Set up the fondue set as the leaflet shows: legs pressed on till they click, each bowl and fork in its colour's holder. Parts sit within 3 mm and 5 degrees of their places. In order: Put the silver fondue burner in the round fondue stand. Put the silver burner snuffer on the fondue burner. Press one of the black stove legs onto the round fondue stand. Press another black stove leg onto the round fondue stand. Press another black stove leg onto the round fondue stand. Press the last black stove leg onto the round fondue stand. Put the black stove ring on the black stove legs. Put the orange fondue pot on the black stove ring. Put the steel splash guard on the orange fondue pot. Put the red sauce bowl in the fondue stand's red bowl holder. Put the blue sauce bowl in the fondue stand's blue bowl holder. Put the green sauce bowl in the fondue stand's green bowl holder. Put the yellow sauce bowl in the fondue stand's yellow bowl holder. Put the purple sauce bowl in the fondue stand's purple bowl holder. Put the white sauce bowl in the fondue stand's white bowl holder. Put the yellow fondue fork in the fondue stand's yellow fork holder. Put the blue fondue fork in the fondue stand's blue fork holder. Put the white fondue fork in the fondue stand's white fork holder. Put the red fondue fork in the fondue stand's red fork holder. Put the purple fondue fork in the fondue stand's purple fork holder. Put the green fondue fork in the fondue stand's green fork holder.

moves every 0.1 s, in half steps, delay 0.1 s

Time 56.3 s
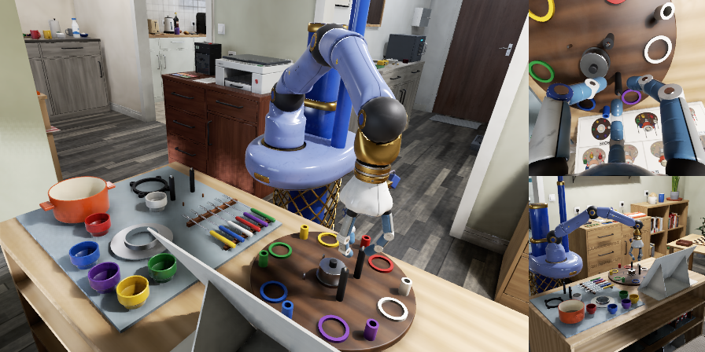C526 R553598386500600498521498402032t500476646i521512646m480512646e542511465

R530514537502494502500
R513514516
R505506507
hold
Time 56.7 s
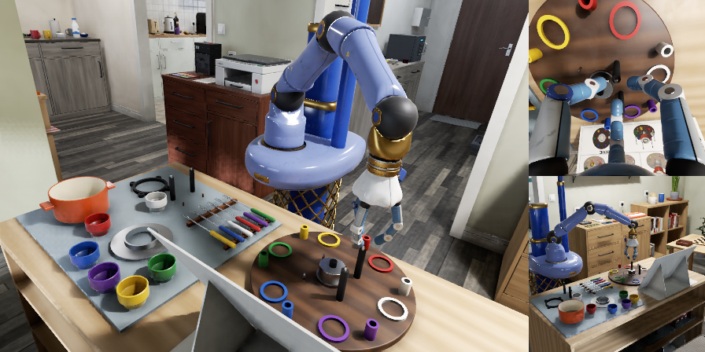C526 R558600393499600500525500403032t500476646i521512646m479512646e544509467

hold
R498522498502500498500
R498544498
R498546500
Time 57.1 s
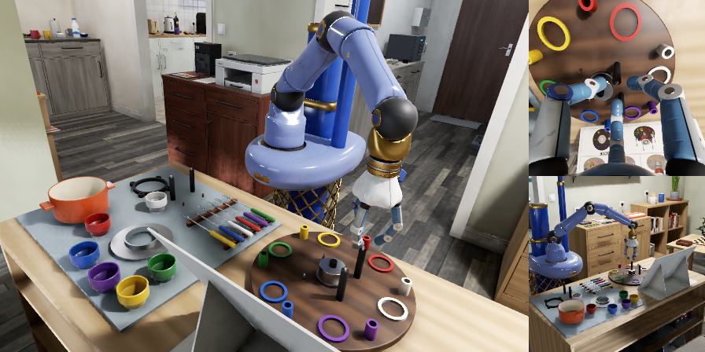C526 R558601393500600500525500403032t500476646i521512646m479512646e544509467

R500530502t500502500i498499500m502499500
R500518500t500504500i496498500m504498500
R500512500
R500506500t500504500i496498500m503498500
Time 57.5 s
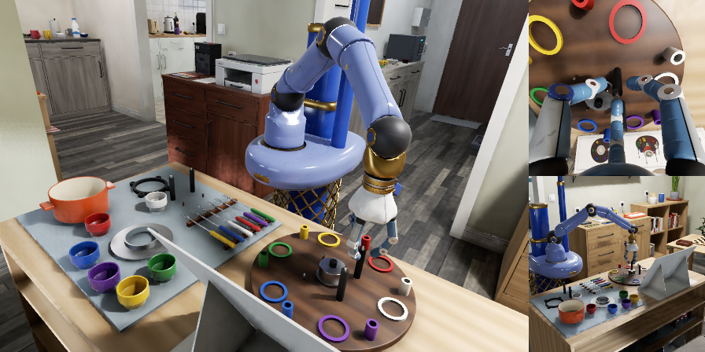C526 R558609393500600501525501403029t500477646i520511646m481511646e544512465

Rt500504498i494497497m506497497
R500500500t500501500i499500500m501499500
Rt500504501i497498501m503498501
Rt500502502i499499502
